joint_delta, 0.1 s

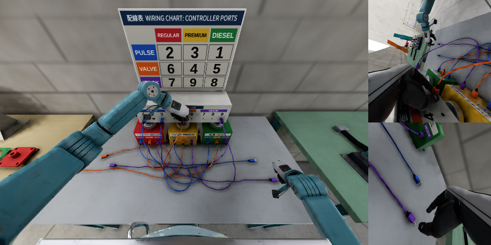R joints -20 27 11 116 3 -58 2, 343 -455 63, 0 -42 -91, 100 -2 1, 16, tips 16 25 124, 15 69 125, 6 43 74. L joints 60 15 -50 78 72 -70 -67, 547 9 244, 39 -10 -91, 22 98 -1, 0, tips 19 -37 124, 17 -60 125, 7 -45 63. Torso joints 406. Base. Head 0 46. Camera 117 0 664, 70 0 -72, 0 -100 0

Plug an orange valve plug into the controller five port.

R504492492476489522501497t500503500i500498500m500500500 L499503501501497503500499t499493498i501508498m500500500
